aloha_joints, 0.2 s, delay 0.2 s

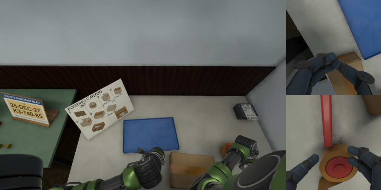R joints 55 -2 86 -37 -70 -101, 265 -576 91, 7 0 -100, 56 83 3, 55, tips 0 -36 145, 12 35 147, -12 35 146. L joints -73 -18 131 -26 -82 -140, 213 -55 273, 0 0 -100, 87 -50 0, 0, tips 0 4 144, 12 -4 146, -12 -4 146. Torso joints 783. Base. Head 0 55. Camera 104 -1 1018, 57 0 -82, 0 -100 0
[-1.279, -0.315, 2.289, -0.458, -1.439, -2.449, 0.00, 0.000, 0.004, 0.144, 0.012, -0.004, 0.146, -0.012, -0.004, 0.146, 0.954, -0.036, 1.506, -0.639, -1.227, -1.759, 0.43, 0.000, -0.036, 0.145, 0.012, 0.035, 0.147, -0.012, 0.035, 0.146, 0.783, 0.000, 0.000, 0.000, 0.001, 0.960]

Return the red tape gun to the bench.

[-1.279, -0.315, 2.289, -0.458, -1.439, -2.449, 0.00, 0.000, 0.003, 0.144, 0.012, -0.003, 0.146, -0.012, -0.002, 0.146, 0.966, -0.047, 1.506, -0.682, -1.276, -1.731, 0.44, 0.000, -0.037, 0.145, 0.012, 0.036, 0.147, -0.012, 0.036, 0.146, 0.783, 0.000, 0.000, 0.000, 0.003, 0.960]
